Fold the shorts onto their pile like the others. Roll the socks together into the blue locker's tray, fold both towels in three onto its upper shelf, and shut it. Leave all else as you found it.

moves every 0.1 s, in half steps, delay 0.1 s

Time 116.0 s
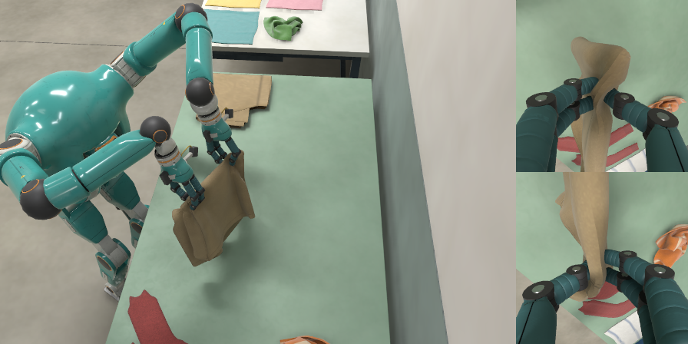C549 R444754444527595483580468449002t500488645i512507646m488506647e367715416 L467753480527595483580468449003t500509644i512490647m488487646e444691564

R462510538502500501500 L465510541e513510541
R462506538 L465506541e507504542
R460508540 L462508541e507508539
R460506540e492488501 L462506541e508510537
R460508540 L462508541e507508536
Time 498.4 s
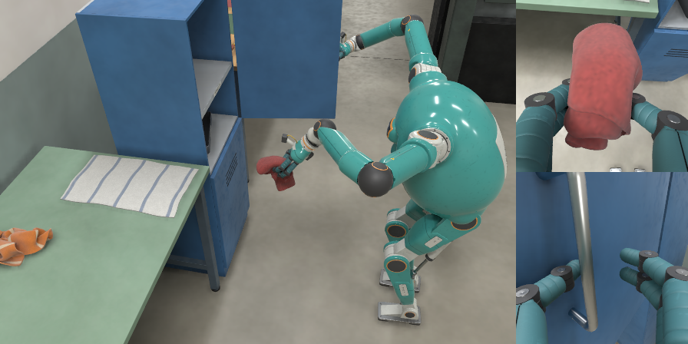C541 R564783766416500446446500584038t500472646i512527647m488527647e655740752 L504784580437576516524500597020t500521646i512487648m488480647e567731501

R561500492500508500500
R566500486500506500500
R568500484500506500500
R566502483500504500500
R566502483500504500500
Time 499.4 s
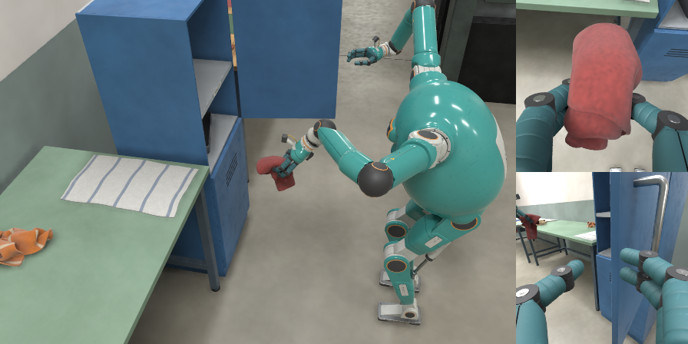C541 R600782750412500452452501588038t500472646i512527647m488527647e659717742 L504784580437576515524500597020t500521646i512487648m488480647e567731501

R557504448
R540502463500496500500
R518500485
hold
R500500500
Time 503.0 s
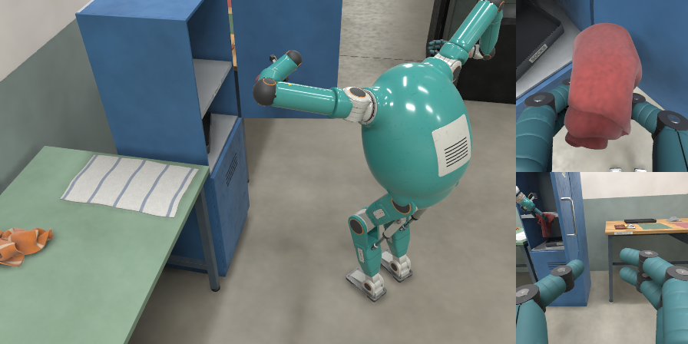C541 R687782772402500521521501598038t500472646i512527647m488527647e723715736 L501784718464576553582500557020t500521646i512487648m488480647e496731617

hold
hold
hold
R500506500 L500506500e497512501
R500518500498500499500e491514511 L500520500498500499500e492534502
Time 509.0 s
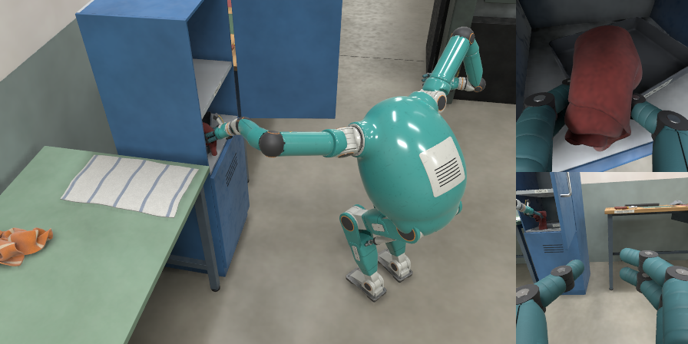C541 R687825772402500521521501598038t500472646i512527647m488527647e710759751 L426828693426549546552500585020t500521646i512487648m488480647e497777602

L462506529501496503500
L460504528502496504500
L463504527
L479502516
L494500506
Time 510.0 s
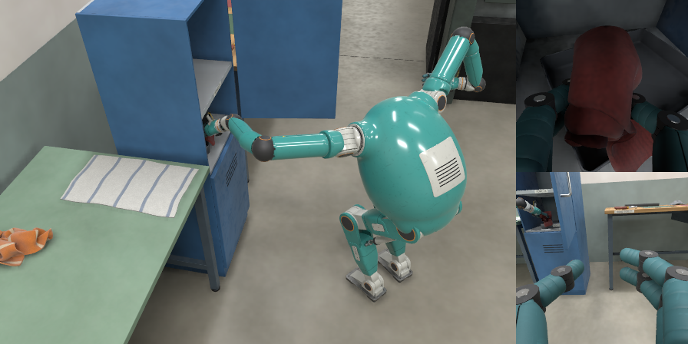C541 R687825772402500521521501598038t500472646i512527647m488527647e710759751 L416830701424547544550500587020t500521646i512487648m488480647e492786609

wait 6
L485498502502498501500
L471496506502498504500
L468498511503498507500
L468498511503498507500
L467498508504498505500
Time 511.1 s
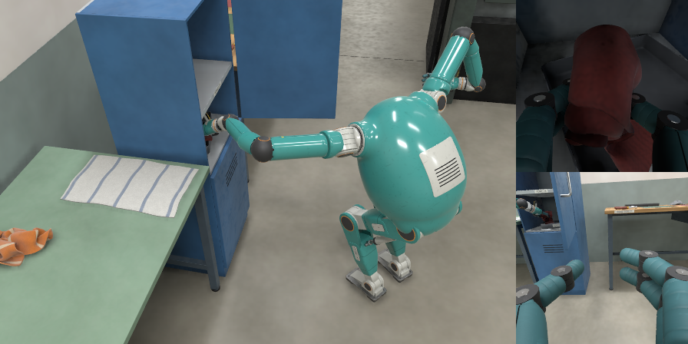C541 R687825772402500521521501598038t500472646i512527647m488527647e710759751 L409829703421543544549500587020t500521646i512487648m488480647e490790612

L467498508504498505500
L467498513502500504500e493514524
L464496514502500504500e493510528
L463496515502500504500e493514528
L463498515501500503500e491520532
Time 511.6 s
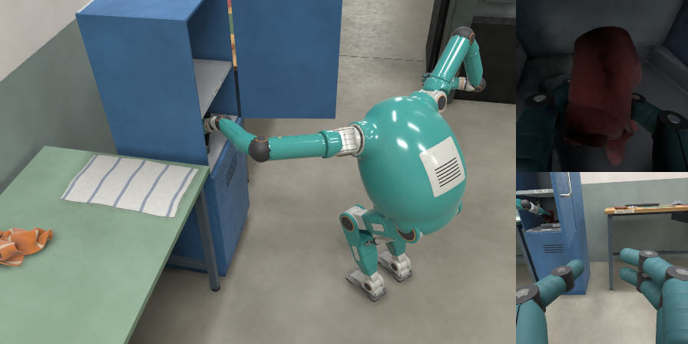C541 R687825772402500521521501598038t500472646i512527647m488527647e710759751 L399828706420539545548499588020t500521646i512487648m488480647e488794618

L463498515501500503500e492524533
L467498513e493522531
L480496507501500503500e496512519
Le499502506
hold
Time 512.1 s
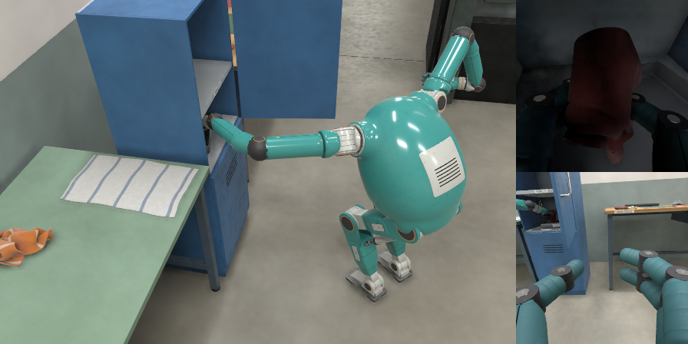C541 R687825772402500521521501598038t500472646i512527647m488527647e710759751 L393828709419538545548500588020t500521646i512487648m488480647e487798624

L500498500
hold
hold
L500500500
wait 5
L502508508498500496500
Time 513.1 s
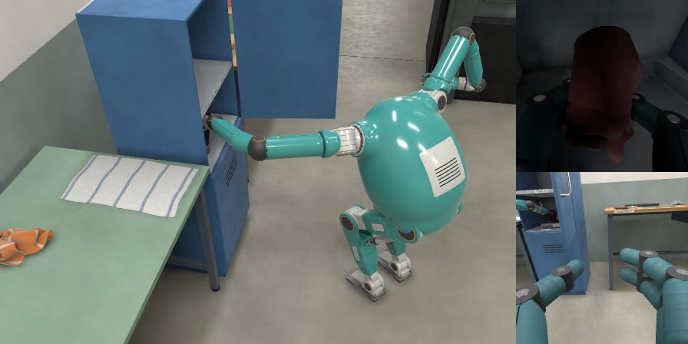C541 R687825772402500521521501598038t500472646i512527647m488527647e710759751 L393828709419538545548500588020t500521646i512487648m488480647e487797624

L504514516496500491500
L505516519494500490500
L506518517494498490500
L508518521494500490500
L510518527494500490500
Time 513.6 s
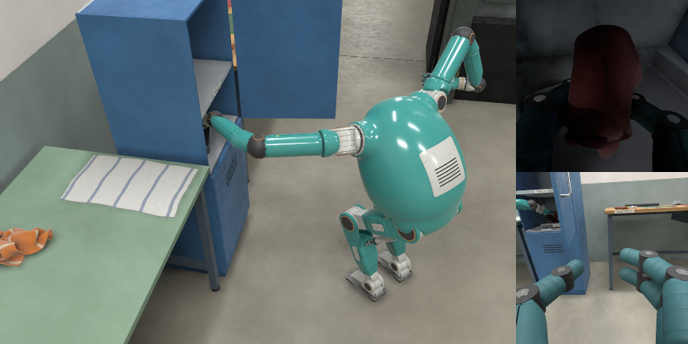C541 R687825772402500521521501598038t500472646i512527647m488527647e710759751 L395833715423548543548500588020t500521646i512487648m488480647e486799630

L510514527494500490500
L510516527494500490500
L511516525495500492500
L511516525495500492500
L509514524496500491500
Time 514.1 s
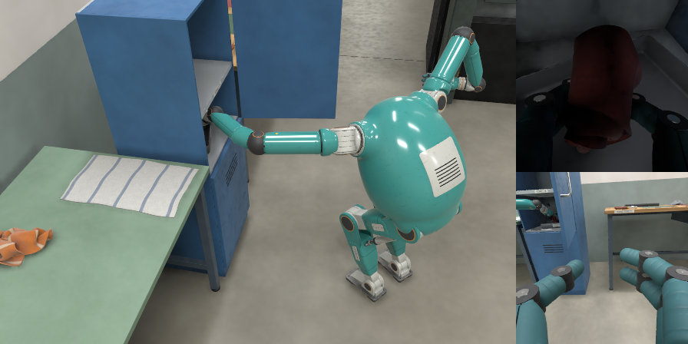C541 R687825772402500521521501598038t500472646i512527647m488527647e710759751 L397837721427555540548500588020t500521646i512487648m488480647e486801638

L508514521496500491500
L508514521495500492500
L508516521495500492500
L510514522495500492500
L508514521495500492500
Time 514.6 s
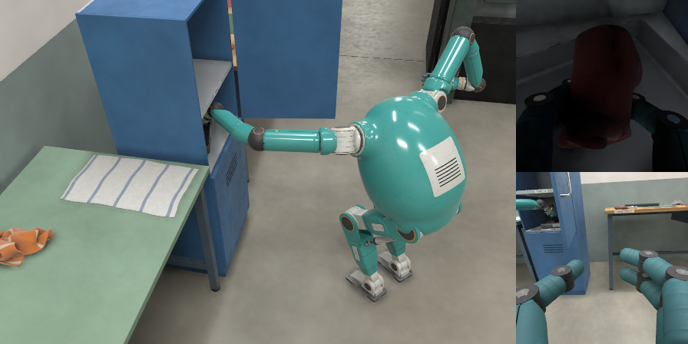C541 R687825772402500521521501598038t500472646i512527647m488527647e710759751 L400841727432562538548500587020t500521646i512487648m488480647e487803646

L507514516495498492500
L506514513497500493500
L506514510497500493500
L504512509499500495500
L503512511498500496500
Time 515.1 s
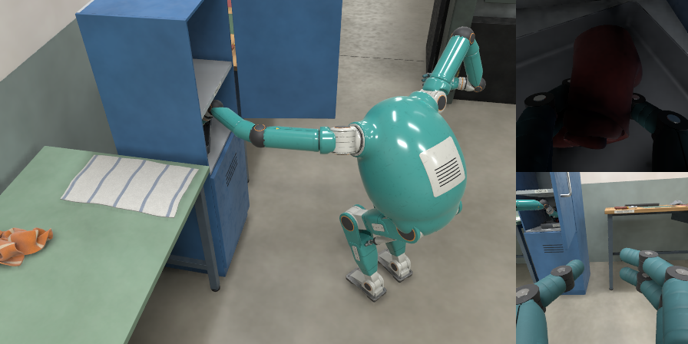C541 R687825772402500521521501598038t500472646i512527647m488527647e710759751 L401845731436568536548499588020t500521646i512487648m488480647e488804653

L504512509498500496500
L503508507498500496500
hold
hold
hold
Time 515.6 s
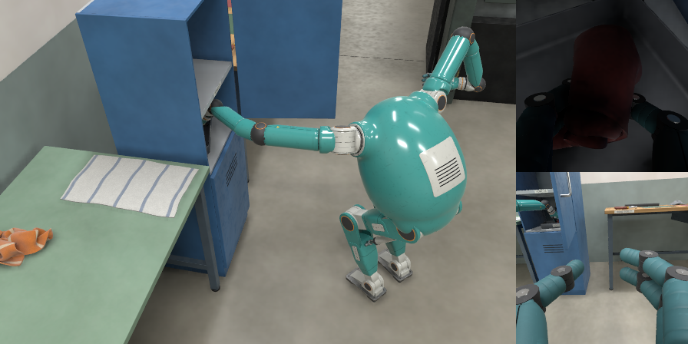C541 R687825772402500521521501598038t500472646i512527647m488527647e710759751 L402846732437569535548500588020t500521646i512487647m488480647e489804656

hold
hold
L498502499
hold
hold
L500500500
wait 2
L499502497
L500504496
L500506496
L499506497
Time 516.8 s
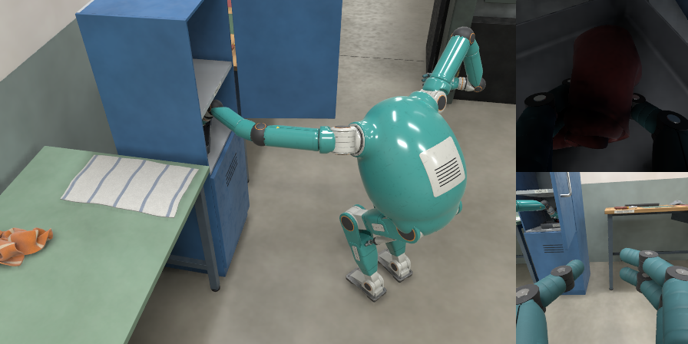C541 R687825772402500521521501598038t500472646i512527647m488527647e710759751 L402847731437569535548500588020t500521646i512487647m488481647e489805655

L499506497
hold
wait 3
Lt500502500i500498500m500496501
L499504497t500515502i500482502m500483502
L497504493t500530500i500469501m500468501
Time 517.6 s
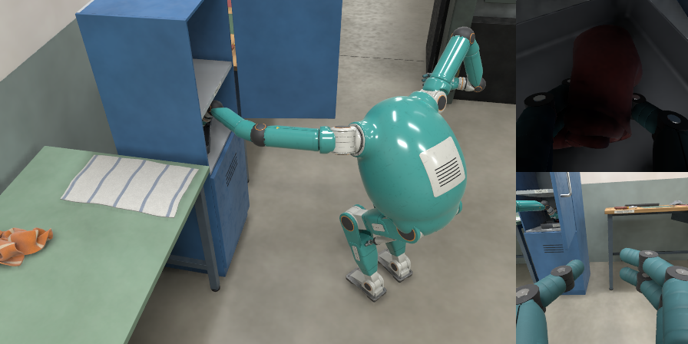C541 R687825772402500521521501598038t500472646i512527647m488527647e710759751 L402847731437569535548500588035t500529647i512479649m488475647e489805654

L495506492t500532499i500465500m500465500
L495506492t500523498i500471497m500468498
L497506493m500476497
L497506493m500483497
R500500500 L496504495m500489498
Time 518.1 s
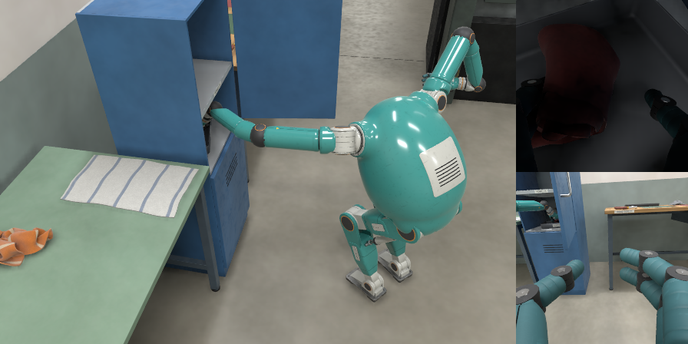C541 R687825772402500521521501598038t500472646i512527647m488527647e710759751 L401847729437569535548500588098t500557645i512445647m488439645e488805653

L496502495i500499500m500494499
L496502495m500499499
L497502493m500502500
L497500493m500504501
L497500493m500505501
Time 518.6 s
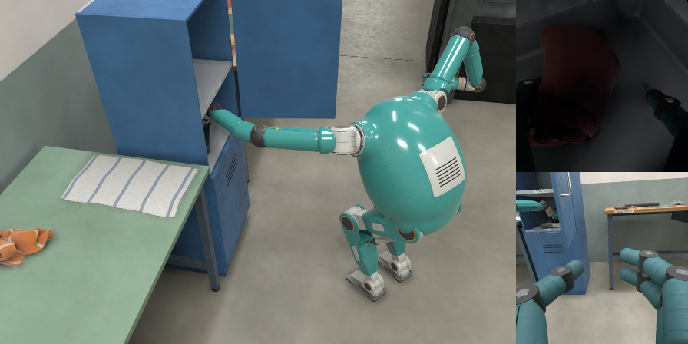C541 R687825772402500521521501598038t500472646i512527647m488527647e710759751 L400848727437569535548500588100t500557645i512444647m488436645e488805652

L495502492m500506501
L494502494m500506501
L496502495m500505502
L498502496m500504502
L498502496
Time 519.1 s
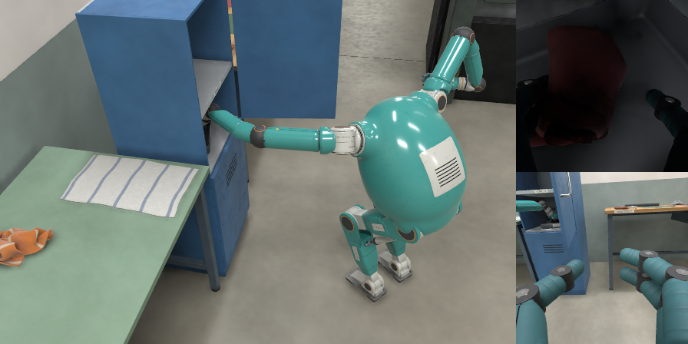C541 R687825772402500521521501598038t500472646i512527647m488527647e710759751 L399847725437569534548500588096t500557645i512444647m488444647e488804652

Lm500503501
L498504499
hold
Lm500501500
hold
hold
Lm500499500
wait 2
L513490494
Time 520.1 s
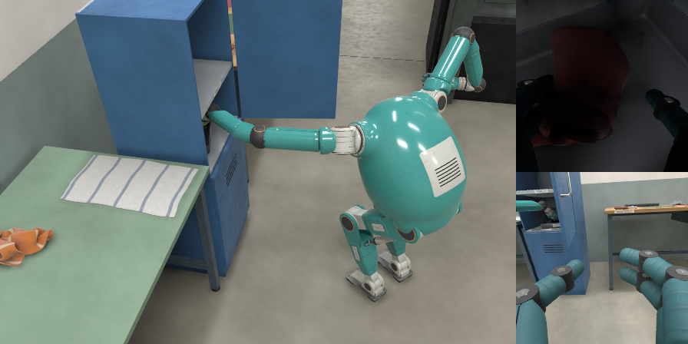C541 R687825772402500521521501598038t500472646i512527647m488527647e710759751 L399847725437569534548500588095t500557645i512444647m488445647e488804651

L524476487m500499500
L527466481
L530468485502500501500
L535472484502500504500
L542476481506500510500
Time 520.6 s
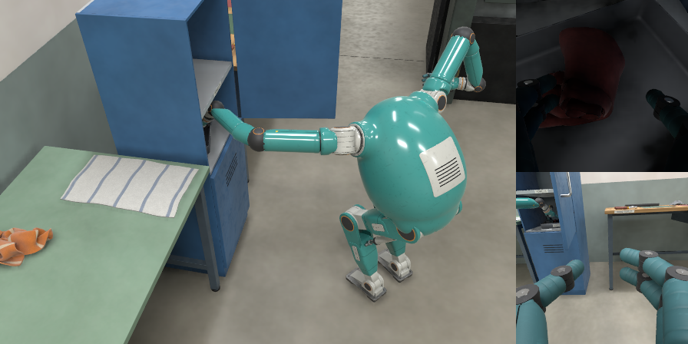C541 R687825772402500521521501598038t500472646i512527647m488527647e710759751 L405841722436569535548500588096t500557645i512444647m488444647e486799638

L547478476507500511500
L548478478507500511500
L547478479507500511500
L547480479507500511500
L547480479505500512500
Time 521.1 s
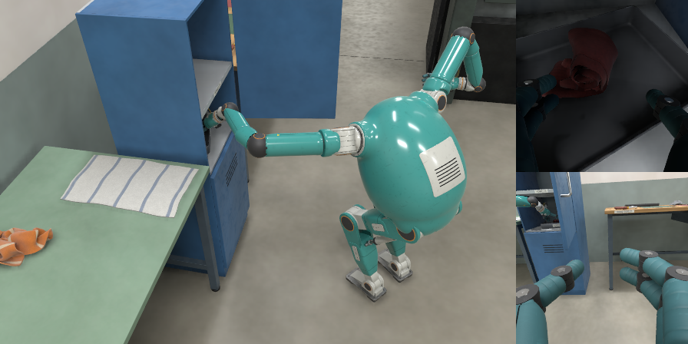C541 R687825772402500521521501598038t500472646i512527647m488527647e710759751 L418834716429559539548499588096t500557645i512444647m488444647e487793622

L547480479506502510500
L549480476
L551482470501502503500
L553482469500504500500
L553484469
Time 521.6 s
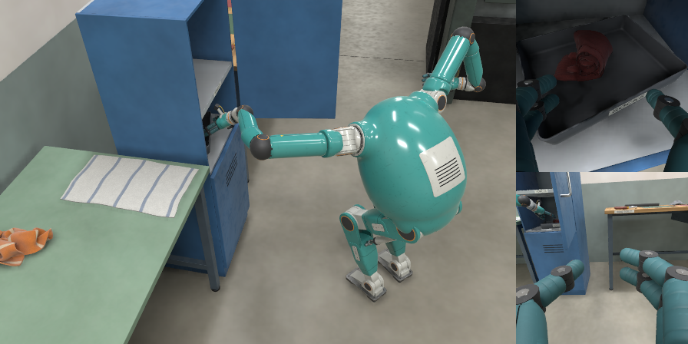C541 R687825772402500521521501598038t500472646i512527647m488527647e710759751 L432829709426553542549500587096t500557645i512444647m488444647e491785610

L553484469500502500500
L550484471500504500500
L532490482
L510498494498500499500
hold
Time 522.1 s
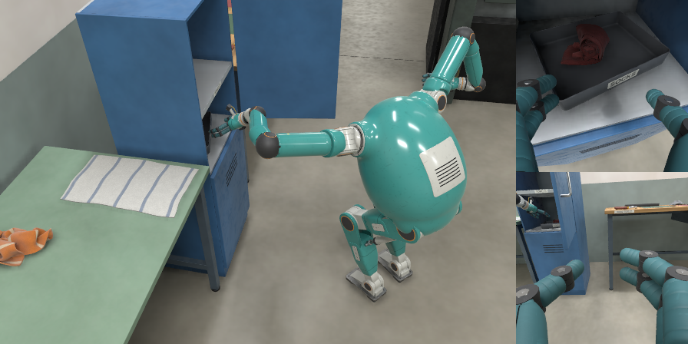C541 R687825772402500521521501598038t500472646i512527647m488527647e710759751 L443825702427553544551500586096t500557645i512444647m488444647e495778604

hold
hold
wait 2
L500498500
hold
hold
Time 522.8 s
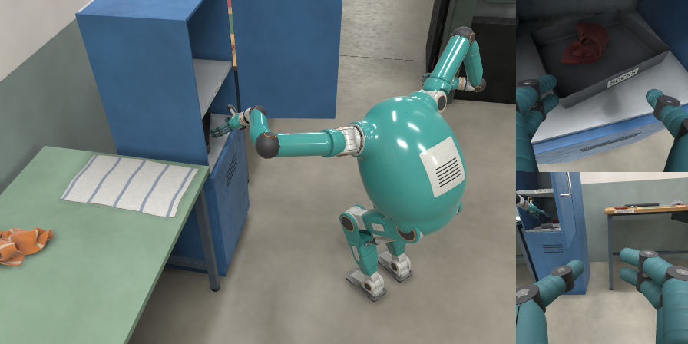C541 R687825772402500521521501598038t500472646i512527647m488527647e710759751 L443825702427553543551500586096t500557645i512444647m488444647e495778604

hold
L495500509t500495500i500505500m500504500
L489500519502500501500
L487502522i500505500m500505500
L486502520501498503500t500497500i500505500m500505500
L486500520i500505500m500505500
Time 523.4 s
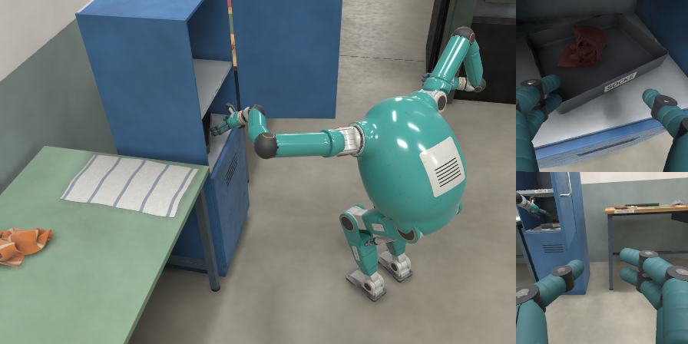C541 R687825772402500521521501598038t500472646i512527647m488527647e710759751 L440825706426552543551500586086t500552645i512450647m488449647e493782607

L486500520t500498500i500505500m500505500
L488500521502500501500t500497500i500505500m500505500
L488500521t500497500i500505500m500505500
L486498520501498503500t500496500i500505500m500505500
L486500520501498503500t500496500i500505500m500505500e493508519
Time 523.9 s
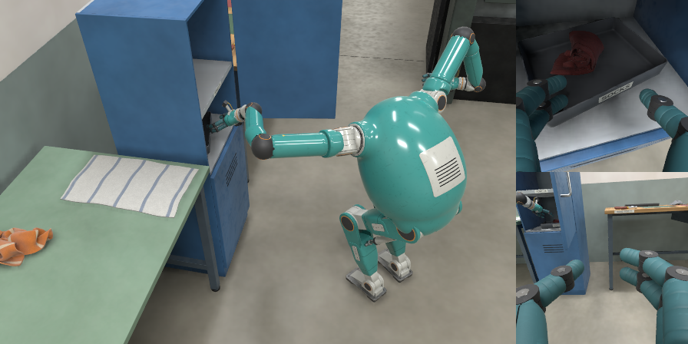C541 R687825772402500521521501598038t500472646i512527647m488527647e710759751 L437825712425551543550500587075t500548645i512457646m488457647e490786612

L482504522t500496500i500505500m500505500
L477504523502500501500t500496500i500505500m500505500
L477508523t500496500i500505500m500505500
L477506523t500495500i500505500m500505500
L477506523t500495500i500505500m500505500
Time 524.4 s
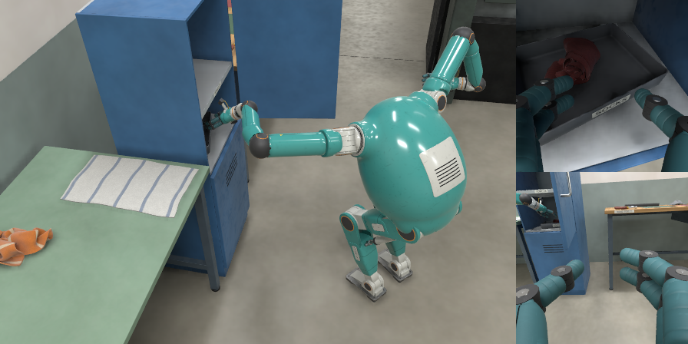C541 R687825772402500521521501598038t500472646i512527647m488527647e710759751 L432826717425550543550499587063t500543645i512463647m488463647e488790619

L475506522501498503500t500495500i500505500m500505500
L475506522t500495500i500505500m500505500
L477508523t500495500i500505500m500505500
L477506523t500495500i500505500m500505500
L477506523t500495500i500505500m500505500
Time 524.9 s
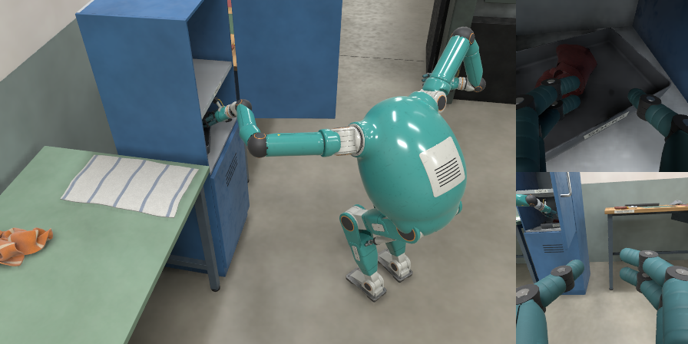C541 R687825772402500521521501598038t500472646i512527647m488527647e710759751 L425828724424549543549500587049t500536645i512470647m488470647e487795626

L477506523t500495500i500505500m500505500
L475508522t500495500i500505500m500505500
L475508522502498501500t500495500i500505500m500505500
L478506522t500495500i500505500m500505500
L477506519t500495500i500505500m500505500
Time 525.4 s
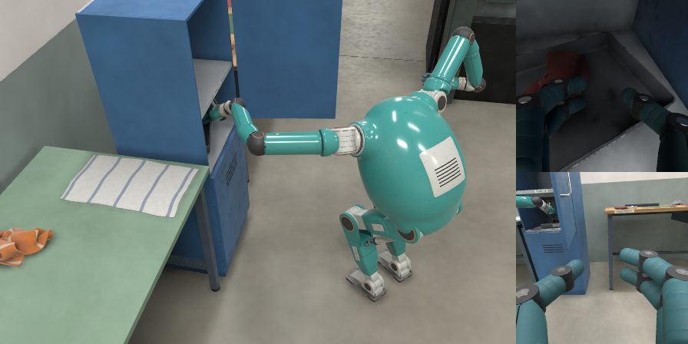C541 R687825772402500521521501598038t500472646i512527647m488527647e710759751 L418830731424549542548499588033t500528645i512478647m488478647e486799634

L474508512t500495500i500505500m500505500
L473510510t500495500i500505500m500505500
L475510511498500499500t500495500i500505500m500505500
L475508511t500495500i500505500m500505500
L477508512t500495500i500505500m500505500
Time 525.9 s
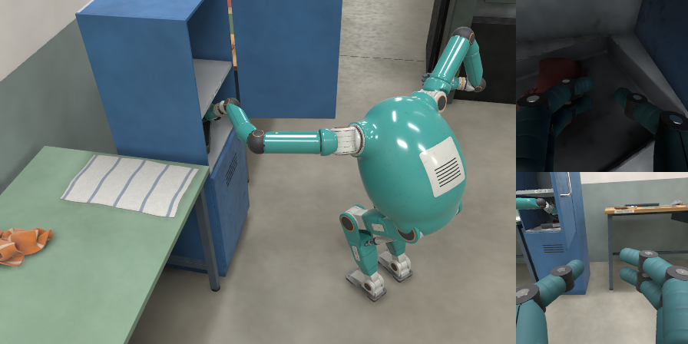C541 R687825772402500521521501598038t500472646i512527647m488527647e710759751 L411832734424549542548500588018t500520645i512485647m488485647e486802641

L475508511t500495500i500505500m500505500
L475510511t500495500
L475508511501500498500t500495500
L475508511t500499500
L475508511t500494498i500505498m500506498
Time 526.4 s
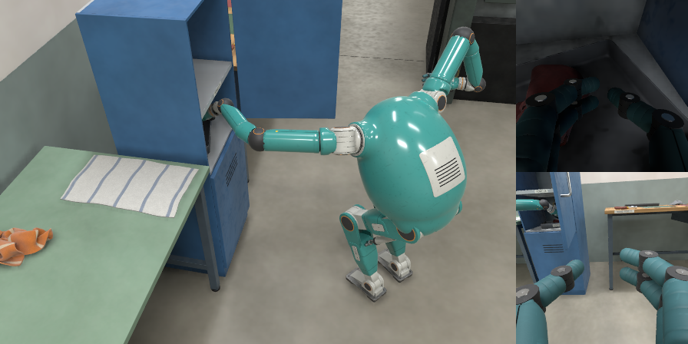C541 R687825772402500521521501598038t500472646i512527647m488527647e710759751 L404835737424550542548499588006t500513645i512490647m488489647e487804648

L478510510t500498500i500501500m500501500
L486504508t500495498i500504498m500504498
Lt500500501i500498501m500498501
L498500499t500501501
hold
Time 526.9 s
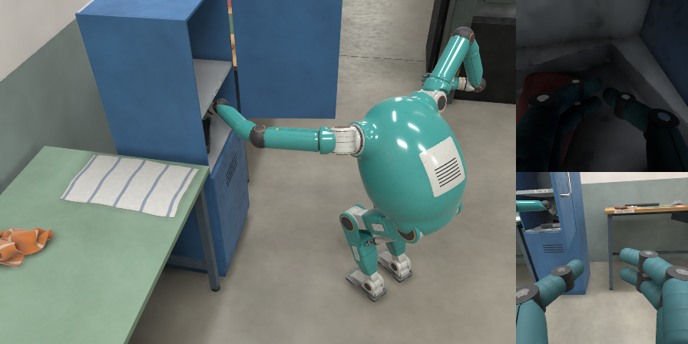C541 R687825772402500521521501598038t500472646i512527647m488527647e710759751 L401836738424550542548499588002t500510645i512491646m488491646e488805652

hold
L495506492m500499500
L489510487
L485512482
L487512483
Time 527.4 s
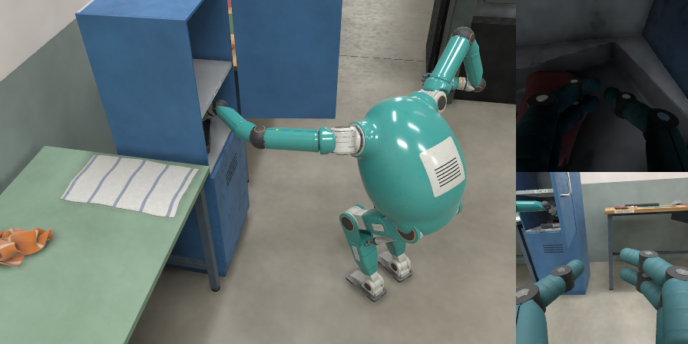C541 R687825772402500521521501598038t500472646i512527647m488527647e710759751 L399837736424550542548499588004t500511645i512491647m488490647e488806651

L487512483
L487510483
L492502482
L497494482
L498490480501500503500
